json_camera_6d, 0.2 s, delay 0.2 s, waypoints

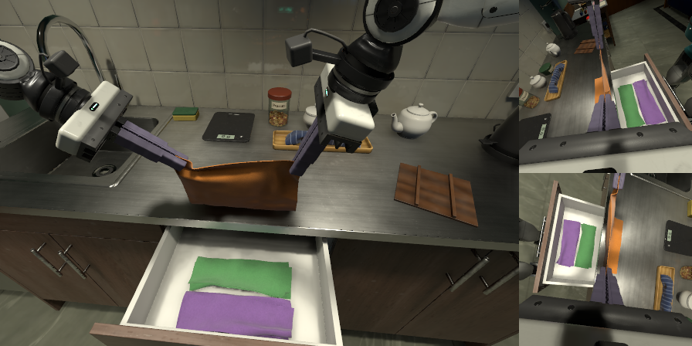R 70 -12 424, -27 58 77, 9 -78 61, 2. L -153 -22 443, 75 45 48, -8 78 -61, 2. Base. Head 5 40. Camera 1361, 0 -77 -64
{"right": {"position": [0.070, -0.012, 0.424], "rotation": [-0.959, -0.233, -0.161, 0.087, -0.784, 0.615], "gripper": 0.002}, "left": {"position": [-0.153, -0.022, 0.443], "rotation": [0.653, -0.423, -0.628, -0.082, 0.785, -0.615], "gripper": 0.002}, "base": [0.000, 0.000, 0.000], "head": [0.089, 0.698]}

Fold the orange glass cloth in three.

{"right": {"position": [0.070, -0.012, 0.430], "rotation": [-0.960, -0.228, -0.164, 0.084, -0.790, 0.608], "gripper": 0.004}, "left": {"position": [-0.153, -0.021, 0.450], "rotation": [0.654, -0.419, -0.630, -0.082, 0.788, -0.610], "gripper": 0.004}, "base": [0.000, 0.000, 0.000], "head": [0.087, 0.698]}
